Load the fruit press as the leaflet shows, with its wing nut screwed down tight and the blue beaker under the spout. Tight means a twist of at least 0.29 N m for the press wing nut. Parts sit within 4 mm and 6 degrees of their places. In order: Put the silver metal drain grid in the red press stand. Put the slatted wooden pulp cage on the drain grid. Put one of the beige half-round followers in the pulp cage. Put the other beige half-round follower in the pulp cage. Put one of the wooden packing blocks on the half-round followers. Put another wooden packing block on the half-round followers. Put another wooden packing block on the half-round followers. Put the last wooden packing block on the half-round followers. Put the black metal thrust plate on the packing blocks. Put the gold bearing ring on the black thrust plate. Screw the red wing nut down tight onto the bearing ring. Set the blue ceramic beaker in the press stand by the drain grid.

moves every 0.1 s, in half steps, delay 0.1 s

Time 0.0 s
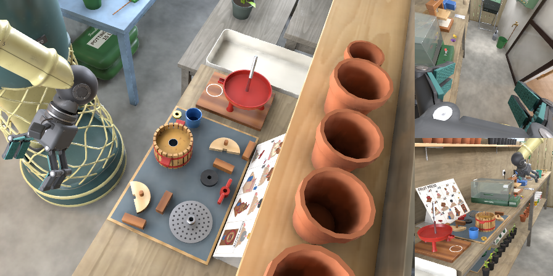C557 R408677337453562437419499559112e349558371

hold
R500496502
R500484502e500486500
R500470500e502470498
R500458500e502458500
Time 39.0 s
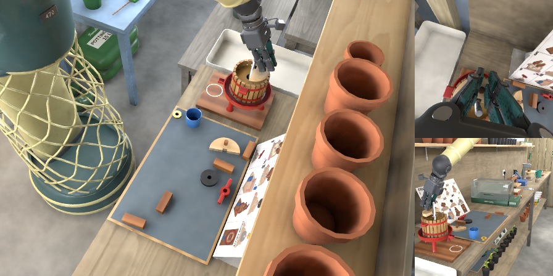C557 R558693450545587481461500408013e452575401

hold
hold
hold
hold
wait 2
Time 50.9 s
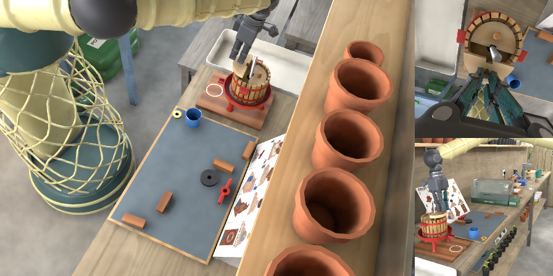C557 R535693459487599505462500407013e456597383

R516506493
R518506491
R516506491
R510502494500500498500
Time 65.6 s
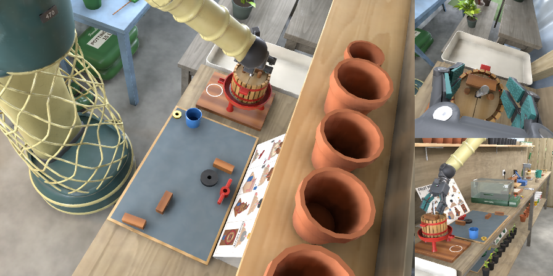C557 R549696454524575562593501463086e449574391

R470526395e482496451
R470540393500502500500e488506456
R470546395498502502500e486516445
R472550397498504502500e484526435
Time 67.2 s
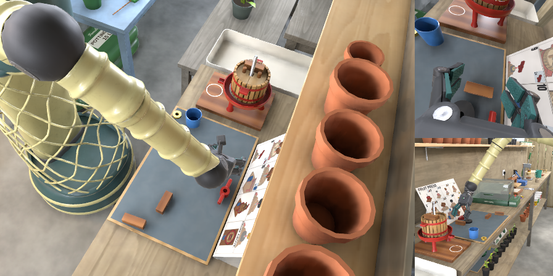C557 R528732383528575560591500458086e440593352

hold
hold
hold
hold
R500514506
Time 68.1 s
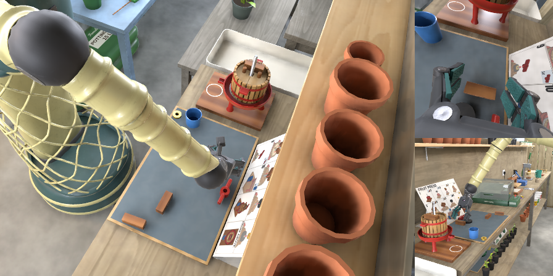C557 R528736384528575560591500458086e441596353

hold
hold
hold
hold
R500500500500498500460
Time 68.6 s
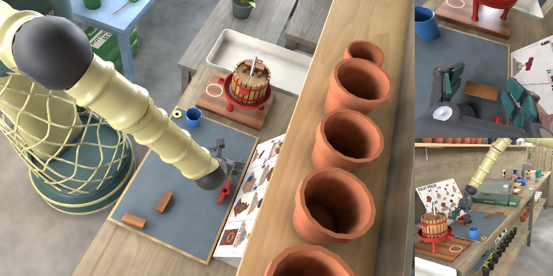C557 R528738384528575560591500458086e441598352

R500500500500498500460
R500500502500500500460
R500498502500500500460
R500498500500500500490
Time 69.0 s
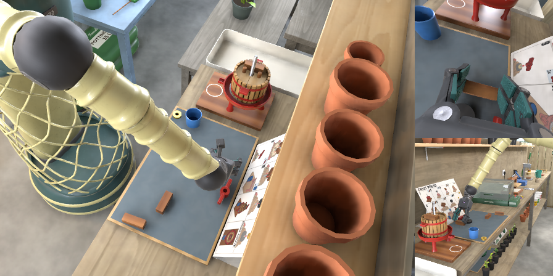C557 R528738384528575560591500458067e442598353

R500500500500500500490
R498500500500500500490
hold
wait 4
R502482506
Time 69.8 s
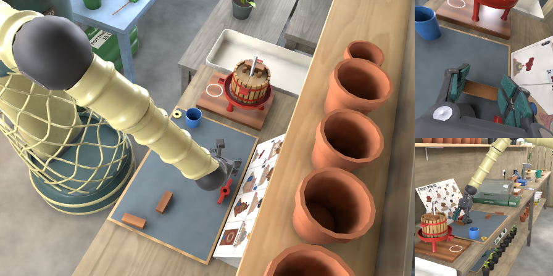C557 R528738384528575560591500458067e441598353

R505462516
R511440536e497452522
R514426557500498502500e499442534
R519418571
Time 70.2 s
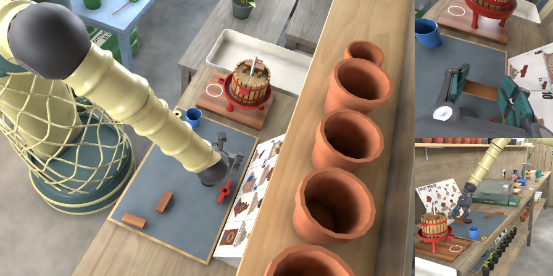C557 R528733387528575560591500458067e441592355

R525418583500498500500
R525420589500496500500
R525422593
R526426595502498500500
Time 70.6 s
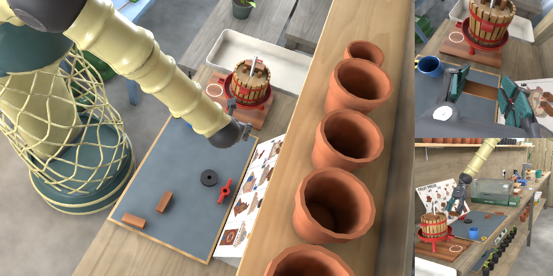C557 R533715403526575560591500459067e442578368

R526432595
R526440595500496498500e504466560
R524450595
R525464591502498500500
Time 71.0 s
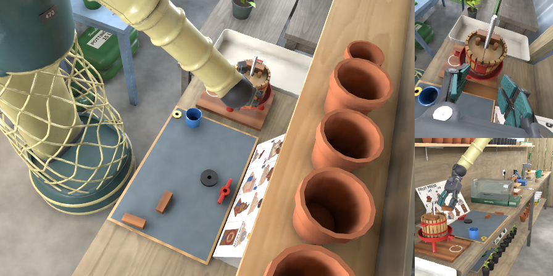C557 R540698426525575561592500462067e443568383

R525478587
R520492567
R512500544
R505500520
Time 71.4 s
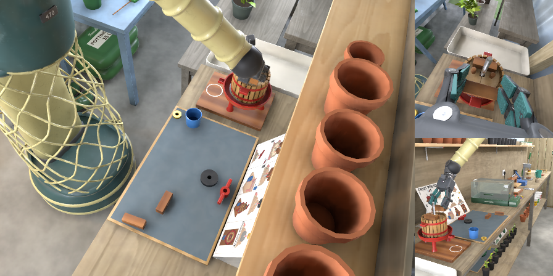C557 R544693443524575561593501463067e446566395

hold
hold
hold
hold
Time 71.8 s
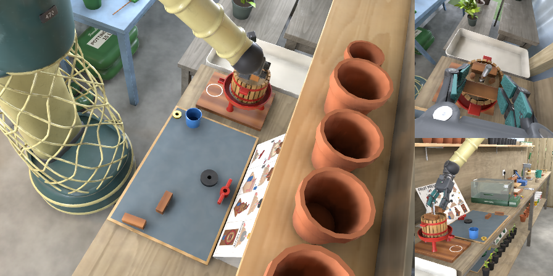C557 R545693447525575561593500462067e447567397

hold
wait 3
R502508508498498500500
R505514514
R506518512
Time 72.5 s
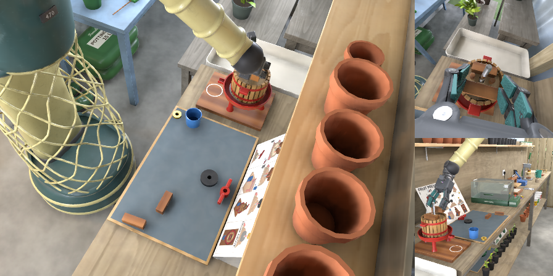C557 R545694447524575561593500463067e447567397

R504518506
R500520502
R498518500
hold
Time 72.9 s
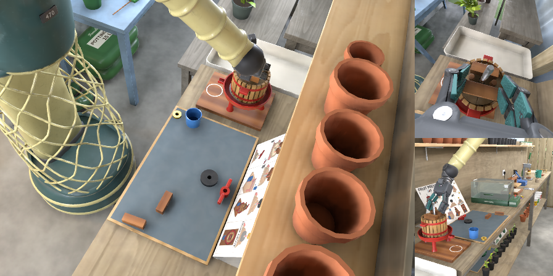C557 R546698449524576561593500463067e449570398

hold
hold
hold
hold
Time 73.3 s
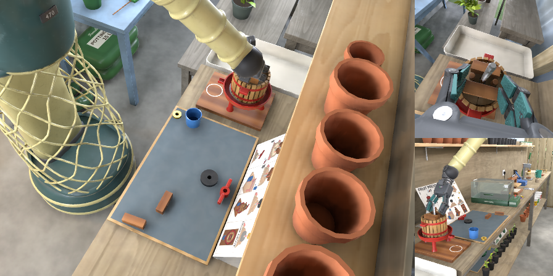C557 R546699449524575561593500463067e449571398

R500500500
hold
hold
R500500500500500502519
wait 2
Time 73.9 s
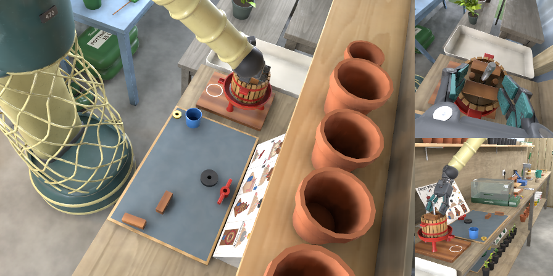C557 R546699449523576561593501463080e449571398

hold
hold
hold
R492486488500502498500
R485476471500506500500e479474473
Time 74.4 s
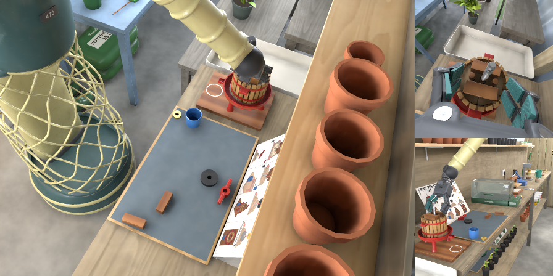C557 R546699449524576561593501463086e450571399

R468476443500518500500
R453488420500528500500
R443506406500538500500
R442522404500544502500
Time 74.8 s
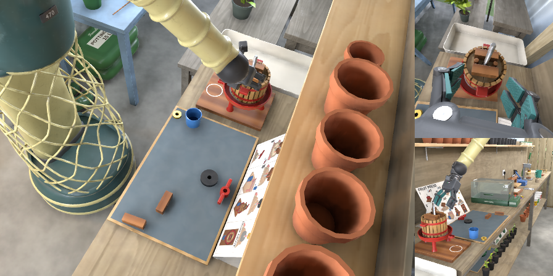C557 R538695435534575556586500448086e442564388

R449528418498540502500
R456528434498534502500
R460530442500530500500
R464528445500528500500
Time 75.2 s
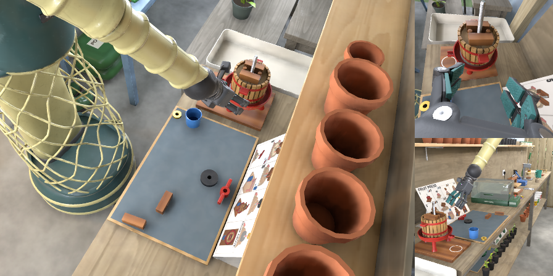C557 R527701418548576544567500426086e431564364

R462528441500528502500
R462526443500530502500e440578386
R462526445498530500500e442576402
R456532434498536500500e434586401
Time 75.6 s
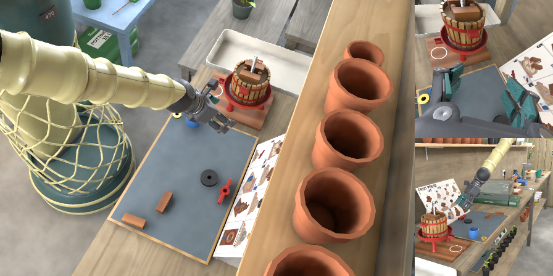C557 R519707406556576532549501413086e419581335

R449540420500542500500e424598401
R439544408500546500500e417602409
R436546404500550500500
R435546406500550500500
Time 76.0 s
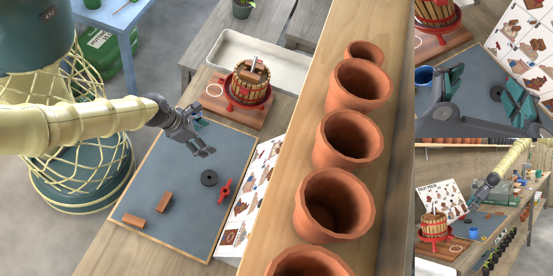C557 R507716387563577512518500402086e402601315

R435546410500546500500e430568453
R437542410498544500500e431558459
R439538410498542500500e437548468
R443534416500538500500e441538474
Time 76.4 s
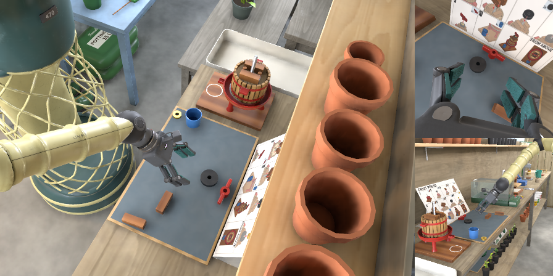C557 R493725367563577489483500401086e386616303

R447530424500532500500e447530480
R456522438498524502500e457518484
R470514457498516502500e468508489
R485508477e480506493
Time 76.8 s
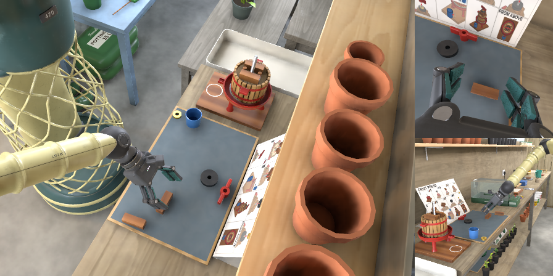C557 R482731351559577476462500407086e373622298

Re494502498
R500498500500502500500
hold
hold
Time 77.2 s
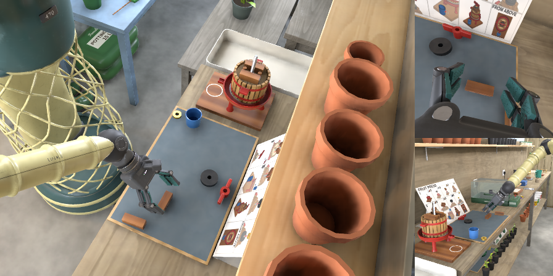C557 R481732349559577475460500408086e371623297

hold
hold
R506510500
R508522500
R508528498500498500500
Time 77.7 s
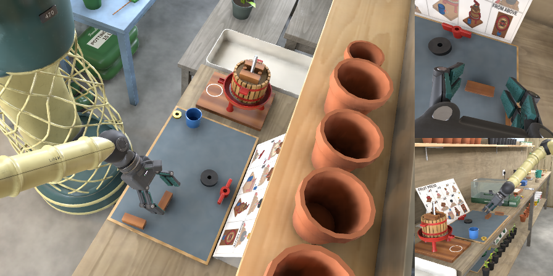C557 R482733349559577475460500408086e371624298

R508526498
R504522500
R502518502
R500510502
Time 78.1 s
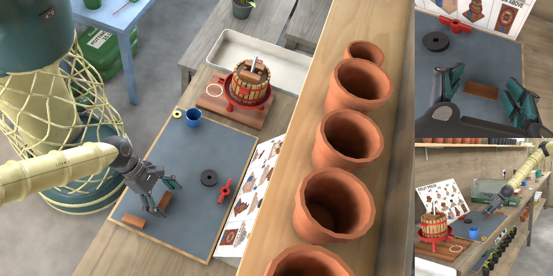C557 R483739349559577475461500408086e374627298

hold
hold
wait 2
R502500500500500500460
R500500500500500500460
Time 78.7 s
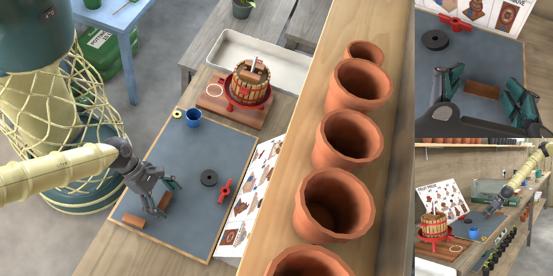C557 R483740349559577475461500408086e374628298

R500500502500500500460
R500500502498500500460
R500500502498500500490
R500500500500500500490
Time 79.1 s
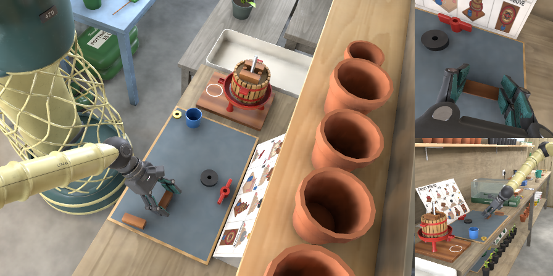C557 R483740349559577475461500408067e375628298

R500500500500500500490
hold
hold
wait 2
R504484506e500492500
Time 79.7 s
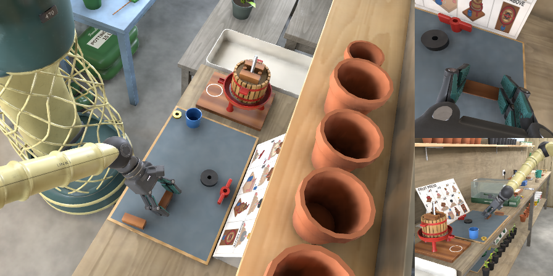C557 R483740349559577475461500408067e375628298

R509466514e504486502
R523450533e524472509
R538440551e547462518
R549436568e565462526
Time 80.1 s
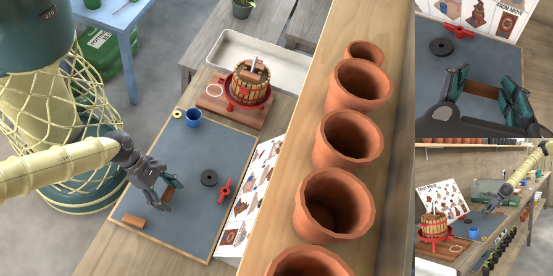C557 R485733352559576475461500408067e377624299

R555436576e571464531
R559440582500498500500e577466537
R561442584e580466543
R561444586e580466547
